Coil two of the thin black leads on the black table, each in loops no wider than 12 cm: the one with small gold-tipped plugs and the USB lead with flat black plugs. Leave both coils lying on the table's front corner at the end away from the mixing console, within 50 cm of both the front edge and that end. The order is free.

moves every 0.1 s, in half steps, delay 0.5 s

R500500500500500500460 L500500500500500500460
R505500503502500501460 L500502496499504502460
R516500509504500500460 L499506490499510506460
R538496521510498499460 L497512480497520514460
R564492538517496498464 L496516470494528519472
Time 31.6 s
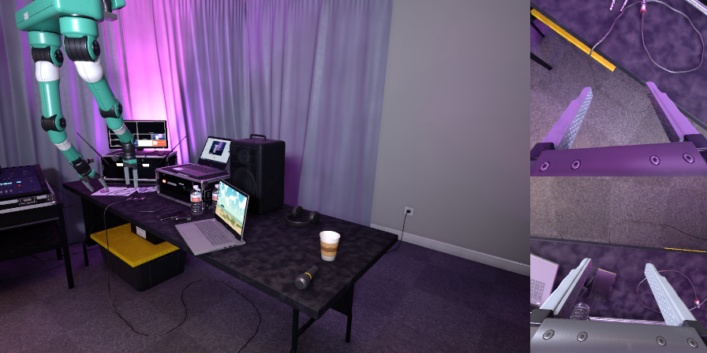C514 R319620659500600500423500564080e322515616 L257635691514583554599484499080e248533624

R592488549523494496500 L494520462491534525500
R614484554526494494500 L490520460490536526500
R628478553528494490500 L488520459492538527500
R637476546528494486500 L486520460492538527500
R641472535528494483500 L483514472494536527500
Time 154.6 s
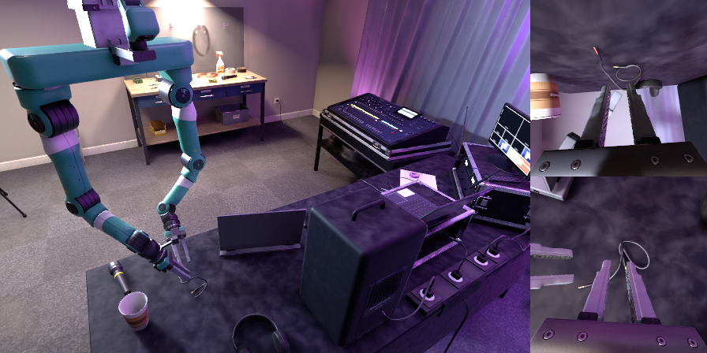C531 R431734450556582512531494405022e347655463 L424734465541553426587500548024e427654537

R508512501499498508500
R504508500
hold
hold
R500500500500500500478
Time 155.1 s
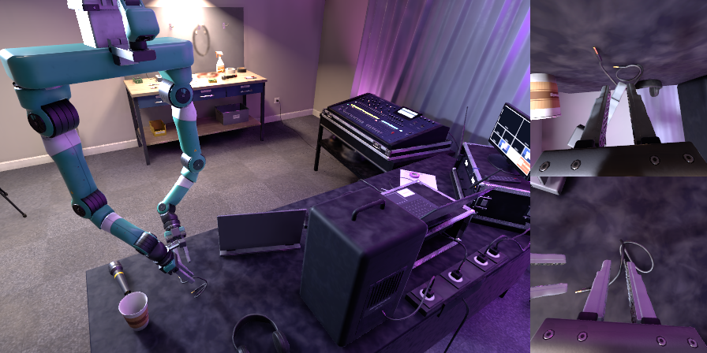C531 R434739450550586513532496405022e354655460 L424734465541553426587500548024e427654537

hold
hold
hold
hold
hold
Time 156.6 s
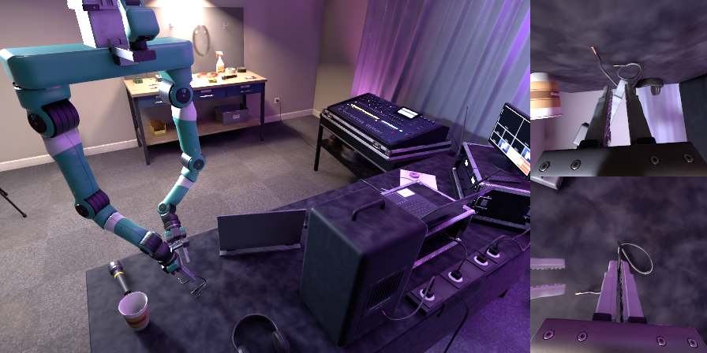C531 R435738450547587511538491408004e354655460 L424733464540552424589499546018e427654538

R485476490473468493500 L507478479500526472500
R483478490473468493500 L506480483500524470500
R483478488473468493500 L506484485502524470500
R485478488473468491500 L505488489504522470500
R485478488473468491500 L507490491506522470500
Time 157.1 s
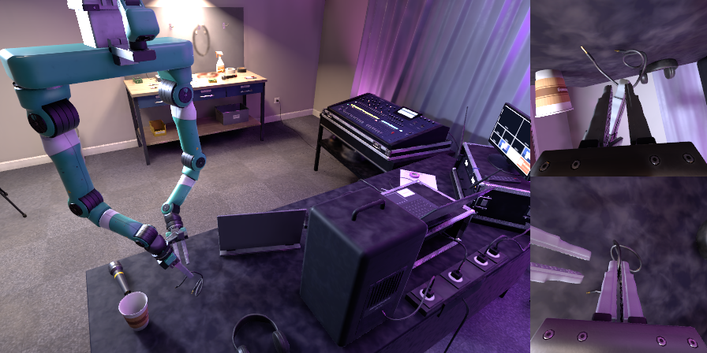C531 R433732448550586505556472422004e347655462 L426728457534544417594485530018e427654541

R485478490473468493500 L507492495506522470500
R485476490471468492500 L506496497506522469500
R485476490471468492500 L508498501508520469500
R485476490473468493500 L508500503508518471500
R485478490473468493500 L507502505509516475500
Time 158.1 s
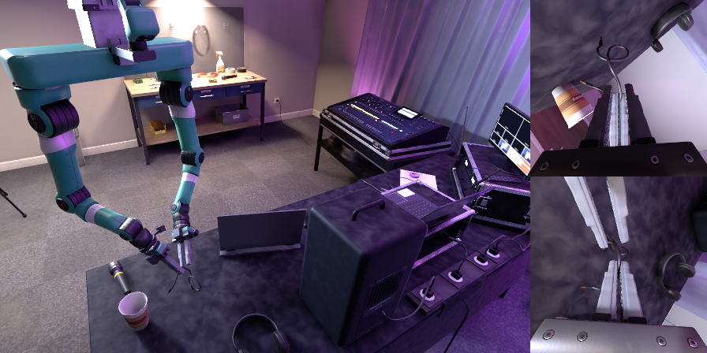C531 R426722444559580497577442472004e335654467 L429724454523538410583445498018e424653547

hold
hold
hold
hold
hold
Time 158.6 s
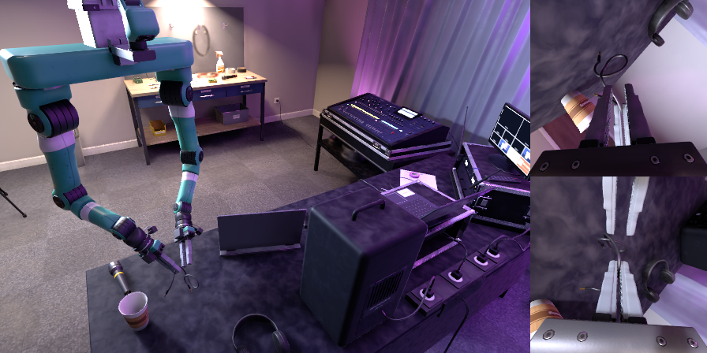C531 R424719443562578496578438490004e333653469 L429724454521539410577437491018e423653548

hold
L494506499498492514500
L488510500495484526503
L486514500494480533500
L486516500494478533500
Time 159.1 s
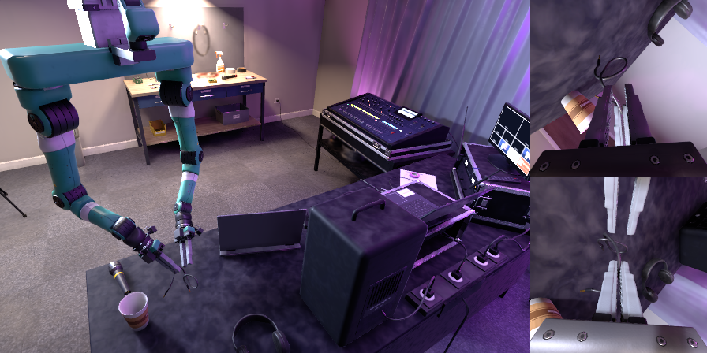C531 R424719442562578496578437491004e333653469 L429724454521539410577437491018e423653548

L488516502494480533500
L486516500494480531500
L488514500494480531500
L488516499494480531500
L493514491495484528500
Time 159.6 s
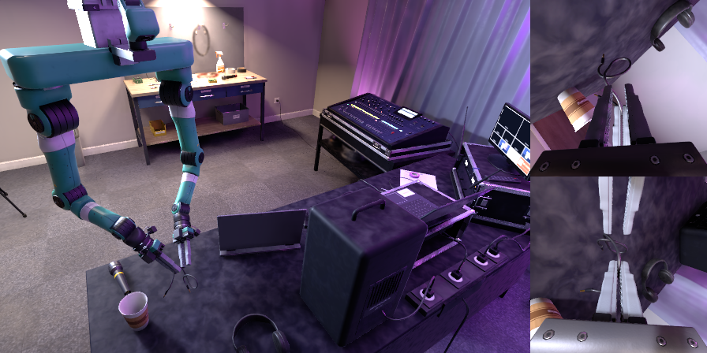C531 R424719442562578496578437491004e333653469 L428725454523539411584446498020e424653545

L500514484495486522500
L506512481496490516500
L508510481499492512500
L506508485499494510500
L503506488
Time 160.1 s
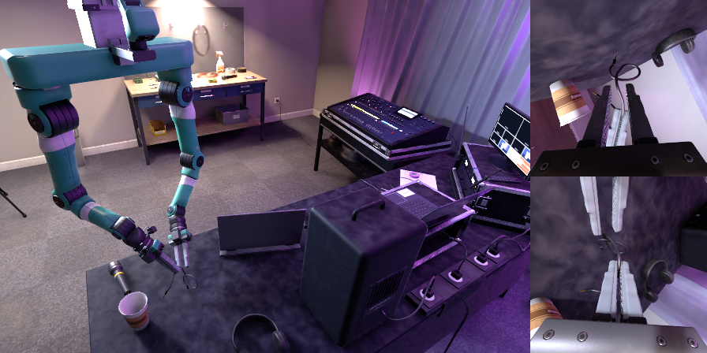C531 R424719442562578496578437491004e333653469 L425729454527541413594469515021e424654539

L503504492500498504500
L500502496
hold
L500500500500500500479
hold
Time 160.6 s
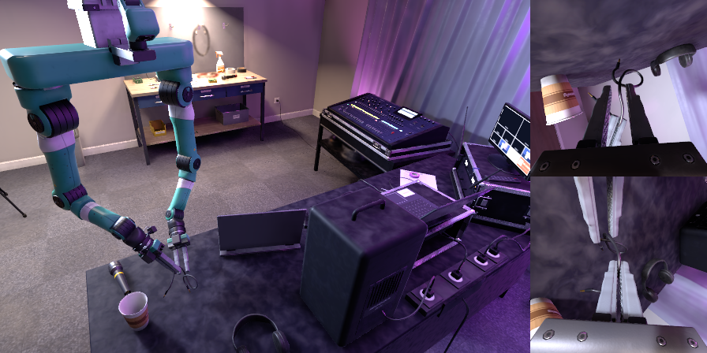C531 R424719442562578496578437491004e333653469 L426731450528542414596480522021e422655535

hold
hold
hold
hold
hold
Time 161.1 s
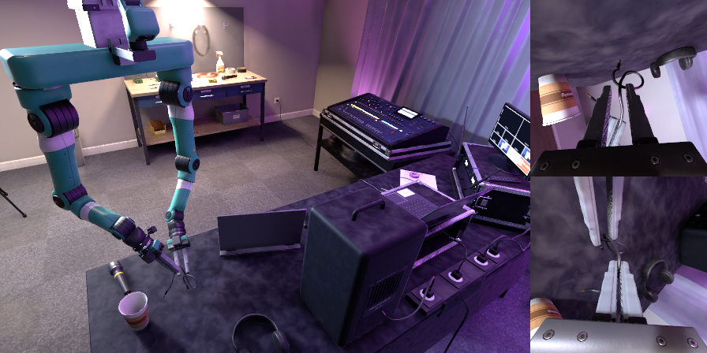C531 R424719442562578496578437491004e333653469 L426731450528542414596481522020e421655534

hold
hold
hold
R503500494500504500500 L503500492500506496500
R506500487500510500500 L506498487503514492500
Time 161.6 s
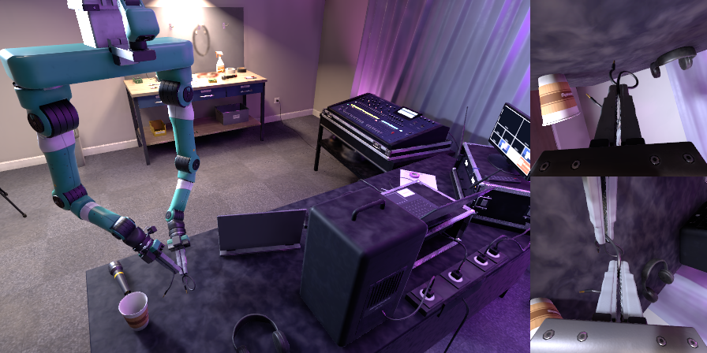C531 R424719442562578496578437491004e333653469 L426731450528542414596481522004e421655534

R507500479500516500500 L511498475504524484500
R507502473500520500500 L516498470505530478500
R508502471498522502500 L518500468505534476500
R510502469498524502500 L520502468505534476500
R510502469498524502500 L520502470505536474500
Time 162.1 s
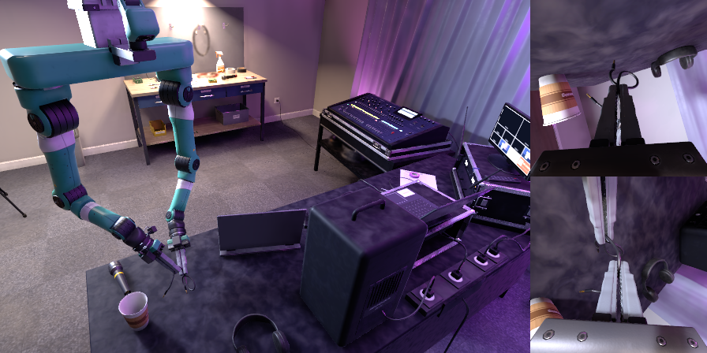C531 R424719442562578495577437489004e333653469 L427731449527542413596479519004e421655534

R510502469498524502500 L518502468503536472500
R507502473498522502500 L515504474504536468500
R505502478498516502500 L511504479504534464500
R501504488498510504500 L506502487505538444500
R495508493495504505500 L501500494505546416500
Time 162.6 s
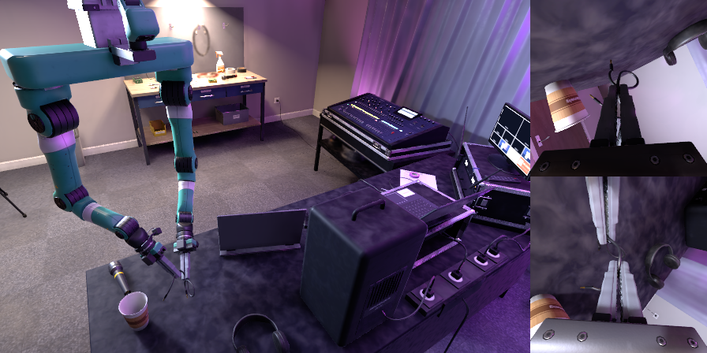C531 R426719436561578486576438479004e334653468 L430731443514542410594466499004e420655533

R492510499495502507500 L498500498504554392500
R492512501495500507500 L498500500503558379500
R492514503495500507500 L500498498502560375500
R496514503493498507500 L500498498502560373500
R495514505493498509500 L500498500502560373500
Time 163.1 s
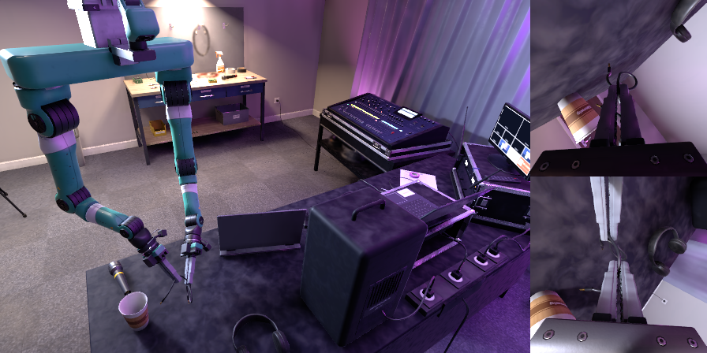C531 R427720432557579477574439471004e337654466 L433731438503542409572436473004e421655527

R497516506493498509500 L500500500502558375500
R497516506495500507500 L500500502501558377500
R499518508497500506500 L500500500501556381500
R501518508 L498500500502552387500
R505516509 L500500500503548396500
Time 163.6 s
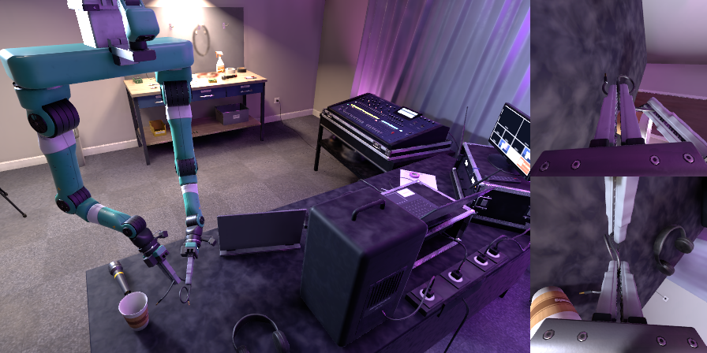C531 R425722432553581474577441474004e337654466 L433731438502542409492410458004e421655527

R507514507 L500500500502544405500
R505512507 L500500500502538420500
R503508504 L500502500501528442500
L498500500500516466500
R502502500
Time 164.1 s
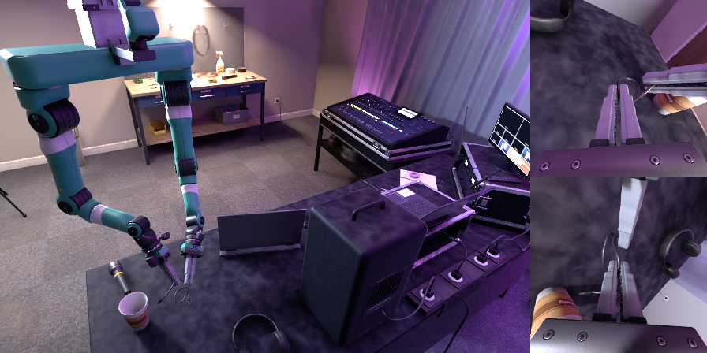C531 R425726434549582472579444476004e339654464 L433731438502542409415453476004e421655527

hold
hold
L500500500
hold
R500498500 L500500500499498506500
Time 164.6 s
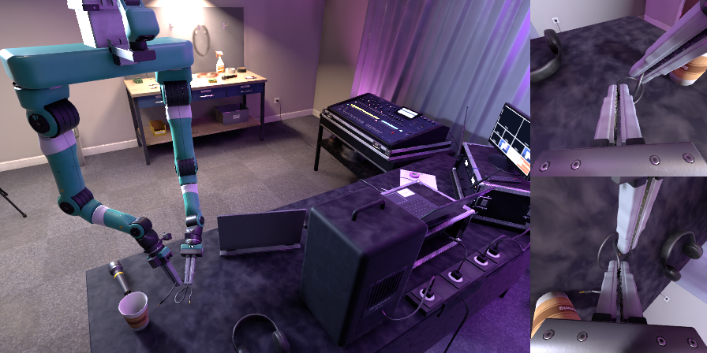C531 R426728435549583472580444476004e340655464 L433731438502542409400497496004e421655527

R498494498 L500500500500486532500
R497490496 L500500500500470563500
R495488493 L500500500498458593500
R495486493 L500500500498450609500
R497486494500500498500 L500500500497446617500
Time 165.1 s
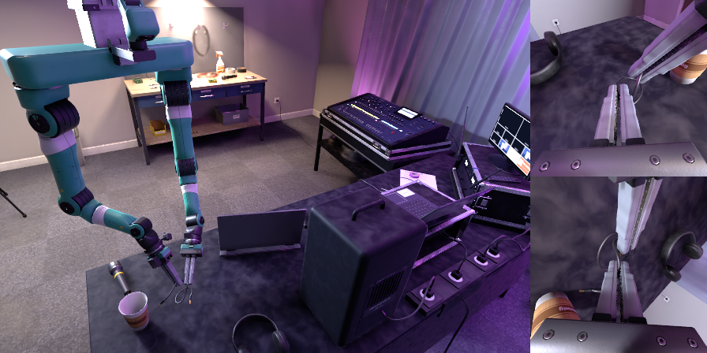C531 R426728435549582472580444476004e340655464 L433731438502542409400498496004e421655527

R503486492503500494500 L500500500497444619500
R503488494505502493500 L500500500497444619500
R505488495505502493500 L500500500498448609511
L500500498498464576500
hold
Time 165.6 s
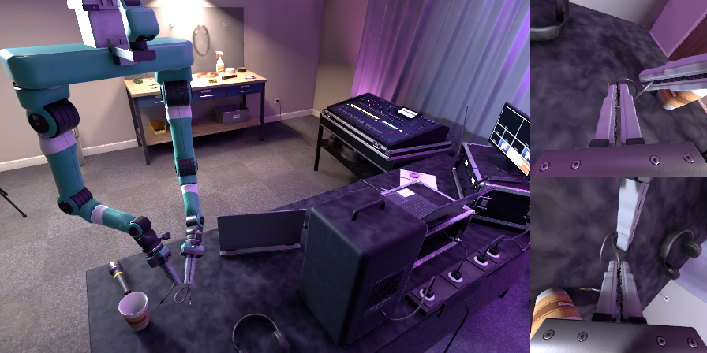C531 R425725433549582472579444476004e339654464 L433731438502542409424441471004e421655527

L500500500
L500500502501498504500
R500504496 L499498506501498506500
R499506490 L501496510500494512500
R502506484 L500494514499490522500
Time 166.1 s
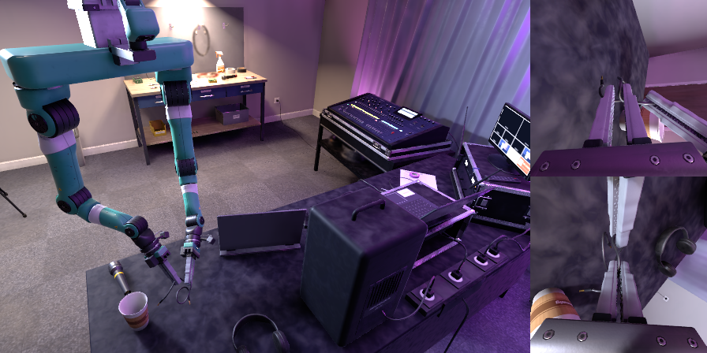C531 R426723433552581474577442473004e338654465 L433731438502542409485410458015e421655526

R502504482 L500494514499482536500
R508498483 L501496510498470566500
R512494481 L501496506498456595500
R516490482 L500498502498446615500
R518488482 L500500500499444623500
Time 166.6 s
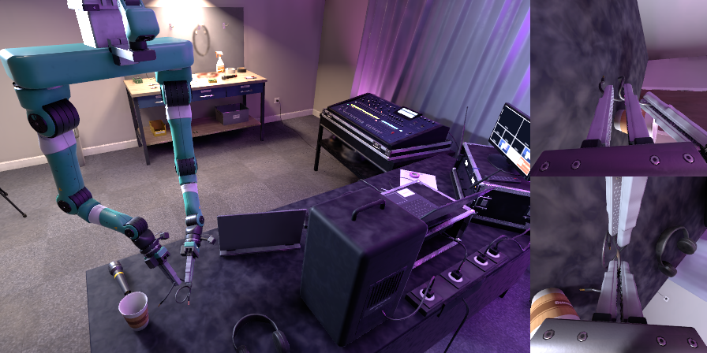C531 R426724431552581474577442473004e339654465 L433731439502542409496410458015e421655529

R516488486 L500500500497444621500
R511490489 L500500500498450609500
L500500500499466574500
hold
L500500500
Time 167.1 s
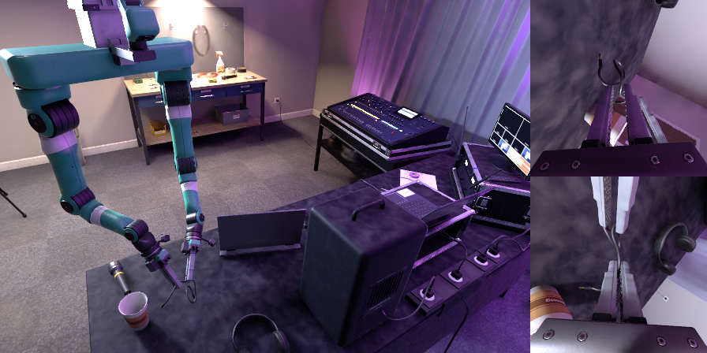C531 R428723428552581474577442473004e341655465 L433730440502542409553423465015e420655531

hold
hold
hold
hold
hold
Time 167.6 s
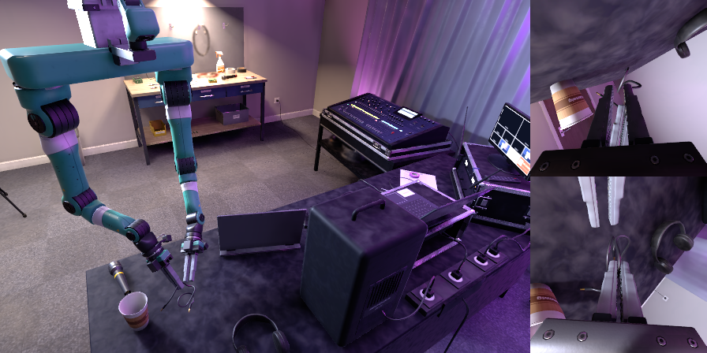C531 R430722426552581474577442473004e343655464 L433730440502542409594467487015e420655531

hold
hold
hold
hold
hold
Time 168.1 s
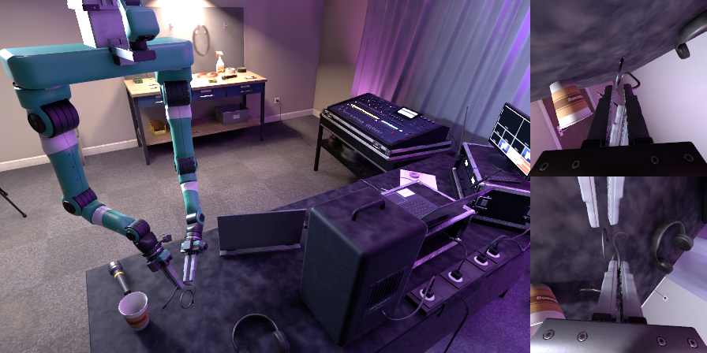C531 R430722426552581474577442473004e343655464 L433730440502542409594467487015e420655531

hold
hold
hold
hold
hold
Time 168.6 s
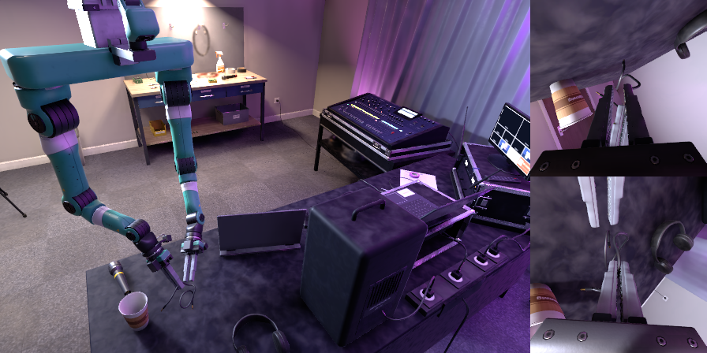C531 R430722426552581474577442473004e343655464 L433730440502542409594467487015e420655531

R497500494498494500500 L500498500500500496507
R492500487496486500500 L502494500499500492500
R482498480494478501500 L502486502496500481500
R477496473492472501500 L500480504496502471500
R473496470492468501500 L495478509499504464500
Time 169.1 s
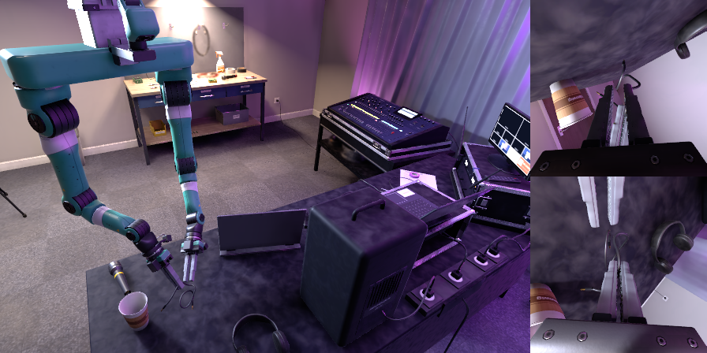C531 R430722426552581474577442473004e343655464 L433730440502542409594467487015e420655531

R473496470488460502500 L488482515501506460500
R481496477467440510500 L481486520505508462500
R489498489443416517500 L479492522506510467500
R497500496427398523500 L480496518507510477500
R498500500420388524500 L484498512506508485500
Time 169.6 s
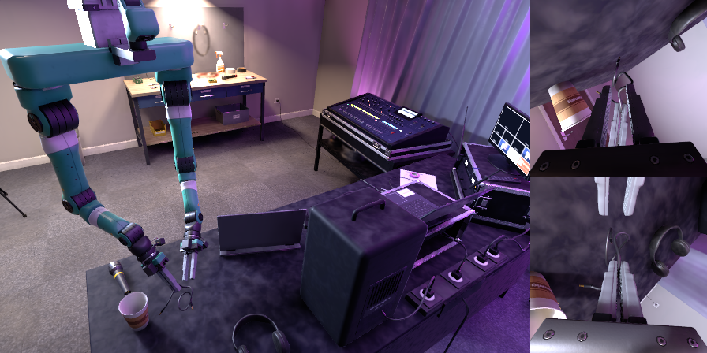C531 R427722422556580479580441488004e342655465 L433727441507540409588454486022e419655534

R500500500418386526500 L491498507
R500500500418386526500
R500500500418386526500 L498500502
R500500498418386526500
R500500498418386526500
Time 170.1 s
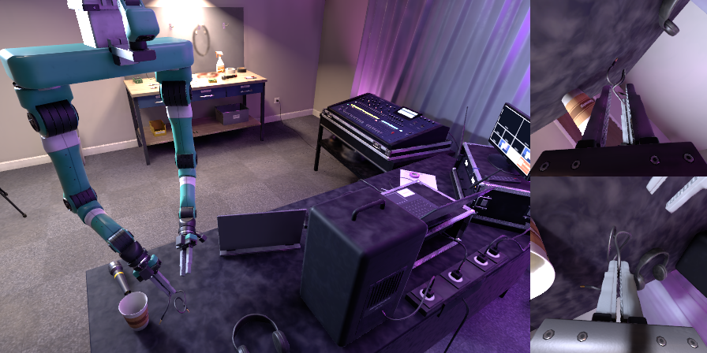C531 R424721420558580482574459554004e343655466 L429726445510542410575437479022e419654541

R500500500418386526500
R500500500418386524500
R500500500418386524500
R500500500418386524500
R500500500418386526500
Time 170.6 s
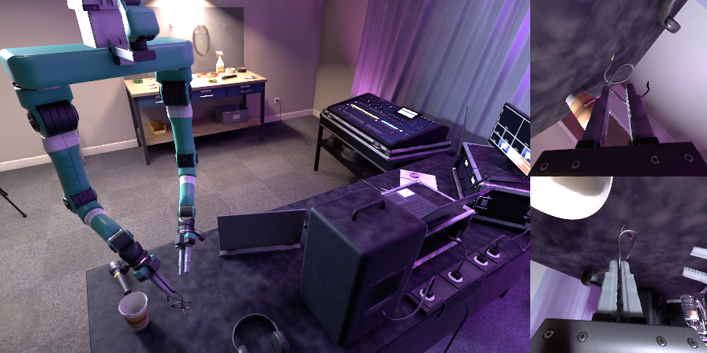C531 R424721419557580483508516598004e343655466 L428725445510542410574436478022e419654542

R500500500416386526500
R500500500418388524500
R500500500431404520500
R500500500446424515500
R500500500460444513500
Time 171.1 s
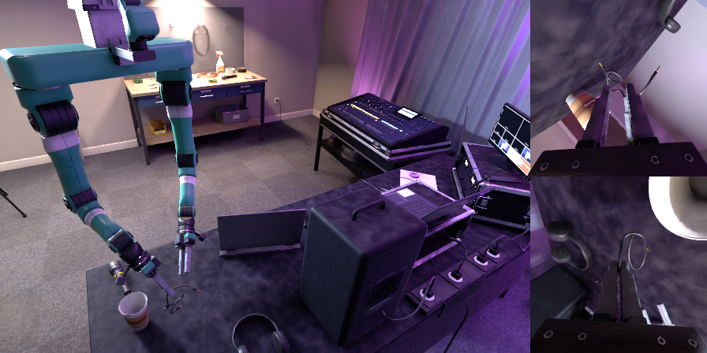C531 R424721419558580483435558549004e343655466 L428725445510542410574436478022e419654542

R500500500468456510500
R500500500477468507500
R500500500483476506500
R500500500490486503500
hold
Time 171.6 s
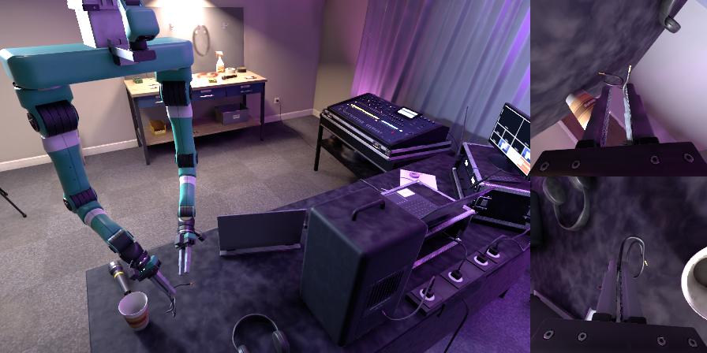C531 R424721419558580483419554476004e343655466 L428725445510542410574436478022e419654542

hold
hold
hold
hold
hold
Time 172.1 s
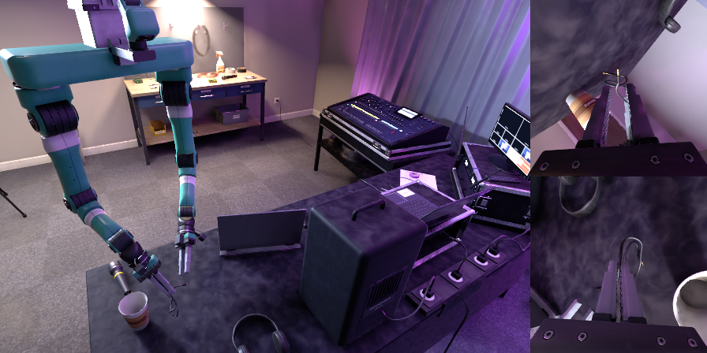C531 R424721419558580483424545453004e343655466 L428725445510542410574436478022e419654542

L501506492498500498500
L500512482
L502516472497500496500
L502518466497500496500
L502520466497500496500
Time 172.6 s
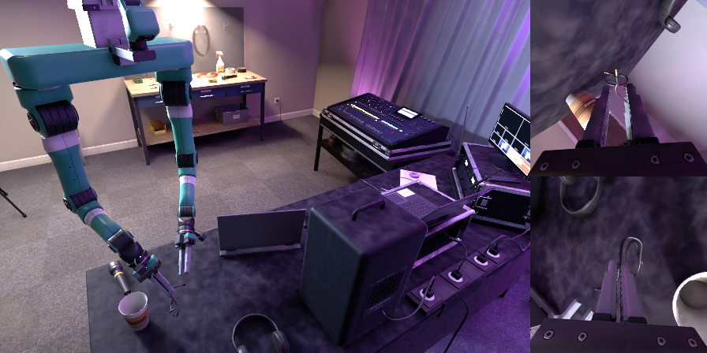C531 R424721420558580483424545452004e343655466 L428725445510542410574436478022e419654542

L502518468
L502514472498500498500
R500500500500498500500 L503510476
L502508482
L502506486
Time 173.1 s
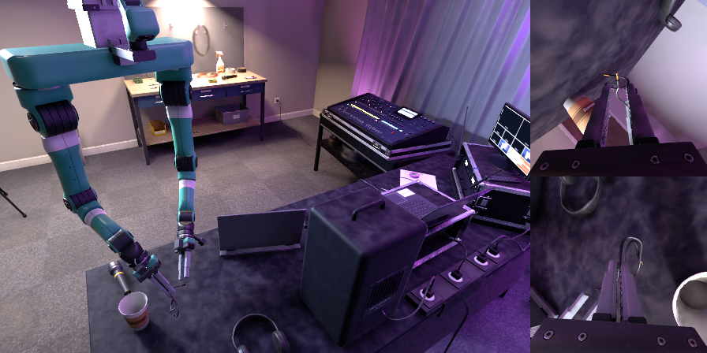C531 R424721420558580483424545453004e343655466 L429729440511540409572434480022e420655533

hold
hold
hold
L500500500500500498478
hold
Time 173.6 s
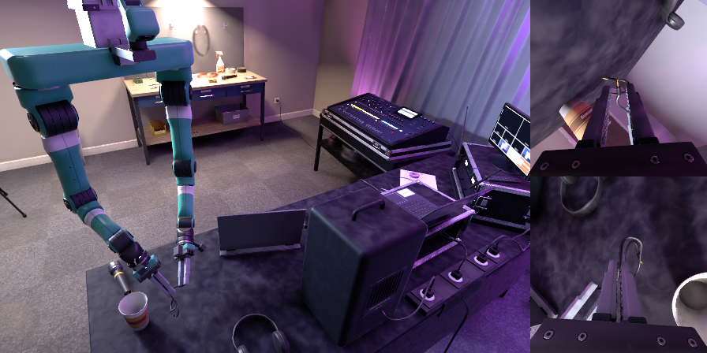C531 R424721419558580483424544452004e343655466 L429731435511539409572433480022e420654523

hold
hold
R500498500502504500500
R500498500510516497500 L500496502500498502500
R500500500523534493500 L501492504
R500500500542556487500 L503486510501496504500
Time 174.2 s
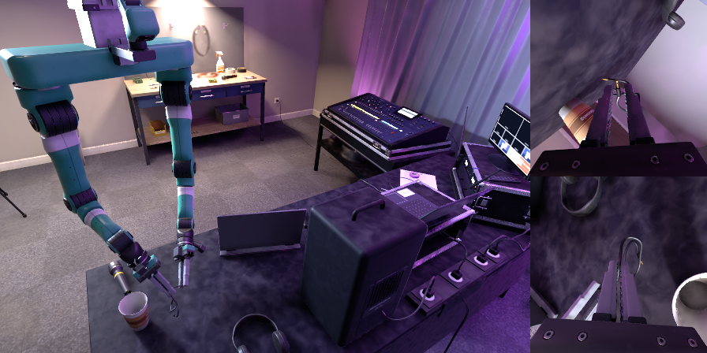C531 R424721419558580483424545452004e343655466 L429731435512539409571433480010e420654522

R500500500557578483500 L504480513501496504500
R500500500567594480500 L508472515501494506500
R500500500573604477500 L510466513501494506500
R500500500575606477500 L513466510501494506500
R500500500577606477500 L511468505501494506500
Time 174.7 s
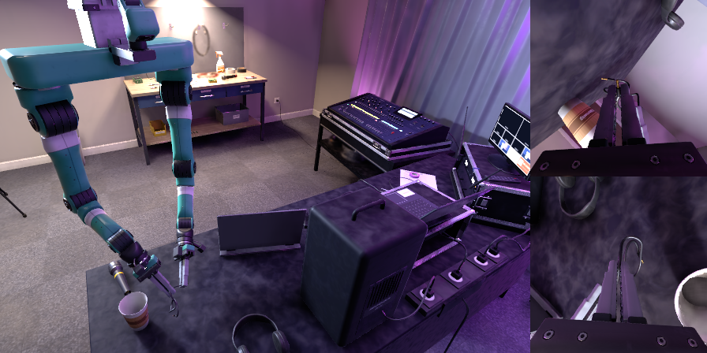C531 R424721419558580483422548460004e343655466 L429731435512539409572433481006e420655523

R500500500575604477500 L510478499501494506500
R500500500575604477500 L507486495501496506500
R500500500575606477500 L503492492501496506500
R500500498575606477500 L499496490
R500500498575606477500 L500496486502498502500
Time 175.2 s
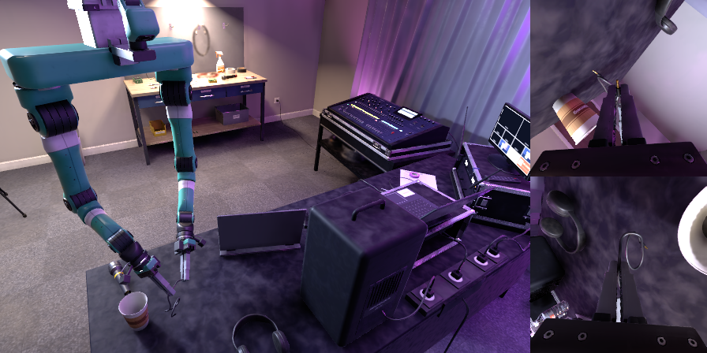C531 R424721420558580483433558546004e343655466 L431725438514541410575436483006e420655536

R500500498575604477500 L502496486
R500500498575604477500 L504494484
R500500498575606477500 L504494482
R500498498575606477500 L501494480
R500498498575606477500 L499496480
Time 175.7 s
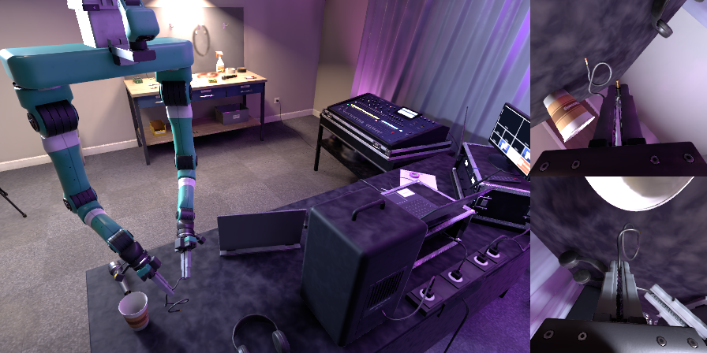C531 R424721420557580483491527596004e343655466 L432722436515542411578440485006e419655537

R500500500573604477500 L494498481
R500500500573604477500 L495498479
R500500500575604477500 L495498479
R500500500575604477500 L495498479
R500500500571598479500 L494498481
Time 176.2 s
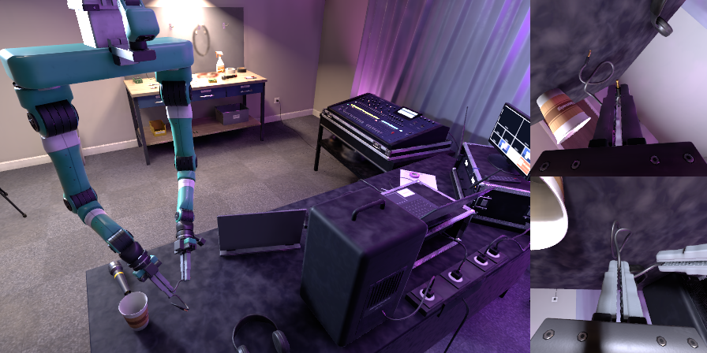C531 R424721420557580483560473575004e343655466 L433721433515543411578440485006e420655534

R500500500563590480500 L494498481
R500500500555578483500 L496500485
R500500500544564485500 L496500487
R500500500530540490500 L497500492
hold
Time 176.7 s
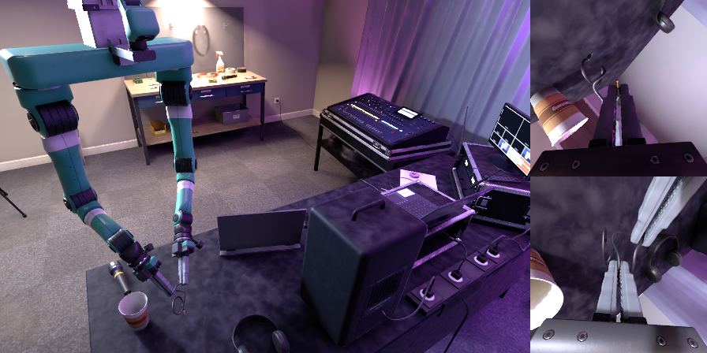C531 R424721420557580483580441493004e343655466 L432721428515543411578440485006e420655531

hold
R502500500502502500500
hold
hold
hold
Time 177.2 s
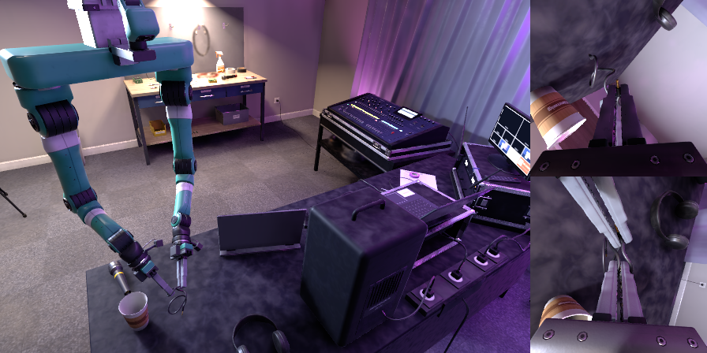C531 R424721420558580483553447433004e343655466 L431720425516543411578440485006e420655527

hold
hold
hold
R500500500483478504500 L500498504
R500500500465452510500 L501500508
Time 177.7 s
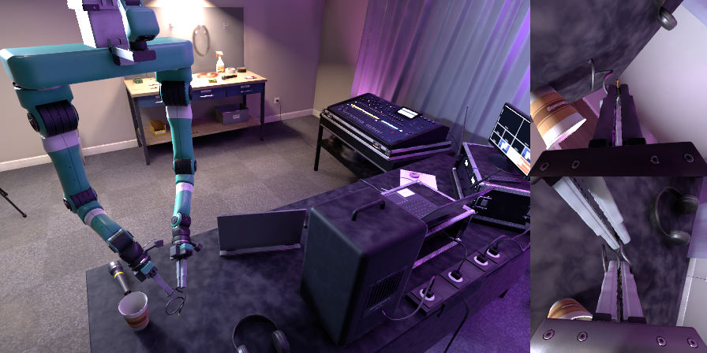C531 R424721420557580483552448432004e343655466 L431721425516543411578440485006e420655527

R500500500448428516500 L502500512
R500500500439416519500 L502500514
R500500500439416519500 L502500512
R500500500445424517500 L503500510500500500519
R500500500462448511500
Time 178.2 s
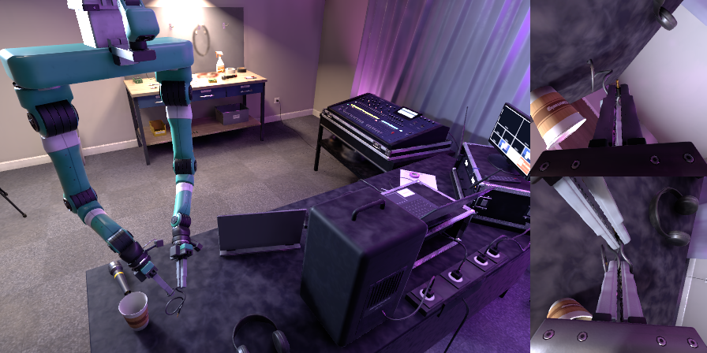C531 R424721420558580483556446437004e343655466 L431720425516543411578440484006e420655528

L501500504
hold
hold
hold
L500498500
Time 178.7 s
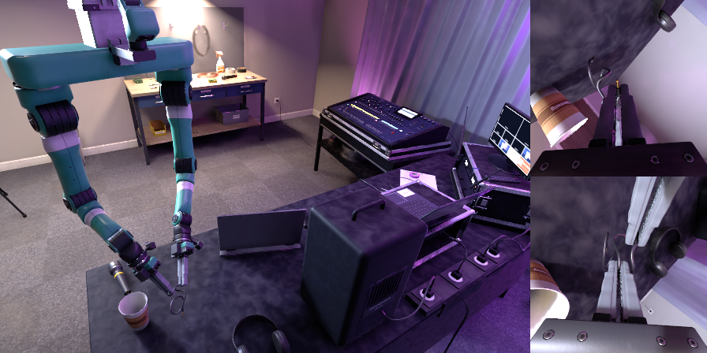C531 R424721420558580483581442501004e343655466 L432721428515543411578440484006e420655530

L499496506499496506500
L498492514497490512500
L497488524496482520500
L498484532493476525500
L497484538494474530500
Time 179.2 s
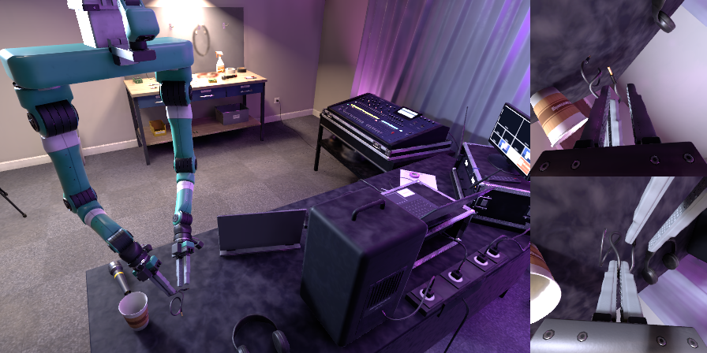C531 R424721420558580483582443510004e343655466 L432721428515543411578440484025e420655530

L499484540494472531500
L501486540494472531500
L503486541492472531500
L505488541492472531500
L505486541492472533500
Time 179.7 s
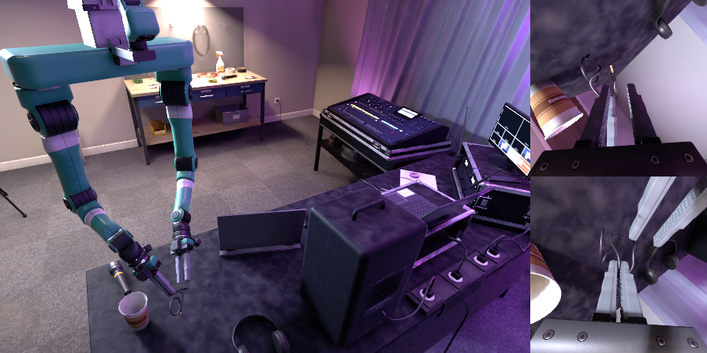C531 R424721420558580483582443510004e343655466 L431718432520542412586449495025e420655536

L505486541492470533500
L505486543492470531500
L505486543492472531500
L505488541492472529500
L504490535495478526500
